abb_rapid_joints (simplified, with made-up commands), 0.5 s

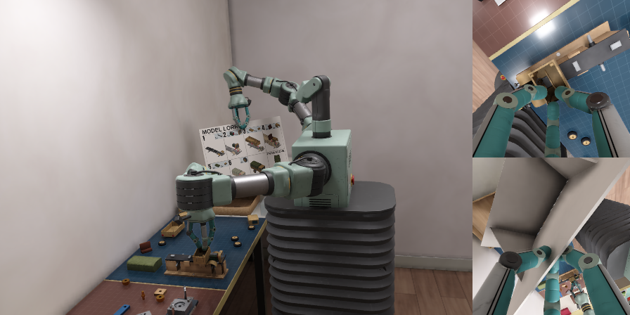R joints 141 49 -130 62 -115 153 -5, 442 -438 392, -17 20 -97, -63 73 26, 0, tips 0 -8 146, 5 5 146, -5 5 146. L joints 99 52 -102 126 -119 99 45, 397 223 106, 1 0 -100, 100 2 1, 15, tips 0 14 146, 13 -8 147, -17 -6 148. Torso joints 320. Base. Camera -152 1428 704, 31 -92 -23, -95 -30 -8
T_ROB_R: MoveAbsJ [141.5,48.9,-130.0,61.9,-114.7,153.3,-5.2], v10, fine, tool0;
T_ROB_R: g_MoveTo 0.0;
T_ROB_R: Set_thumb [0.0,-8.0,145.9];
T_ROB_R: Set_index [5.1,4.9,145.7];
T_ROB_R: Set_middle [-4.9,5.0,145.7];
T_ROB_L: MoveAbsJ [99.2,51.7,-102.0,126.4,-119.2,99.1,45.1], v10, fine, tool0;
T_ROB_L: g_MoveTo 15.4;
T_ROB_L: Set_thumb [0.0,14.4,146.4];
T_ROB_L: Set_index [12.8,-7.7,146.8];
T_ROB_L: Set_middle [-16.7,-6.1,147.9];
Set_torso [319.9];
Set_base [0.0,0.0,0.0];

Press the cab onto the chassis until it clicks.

T_ROB_R: MoveAbsJ [141.4,48.3,-130.3,61.3,-114.6,153.6,-5.6], v10, fine, tool0;
T_ROB_R: g_MoveTo 27.0;
T_ROB_R: Set_thumb [0.0,15.1,130.3];
T_ROB_R: Set_index [-21.7,-12.6,121.2];
T_ROB_R: Set_middle [21.3,-12.6,121.2];
T_ROB_L: MoveAbsJ [98.9,51.8,-103.0,126.0,-120.6,99.2,44.8], v10, fine, tool0;
T_ROB_L: g_MoveTo 6.6;
T_ROB_L: Set_thumb [0.0,14.9,146.5];
T_ROB_L: Set_index [11.8,-6.7,146.8];
T_ROB_L: Set_middle [3.3,-2.2,137.2];
Set_base [0.0,0.2,0.0];
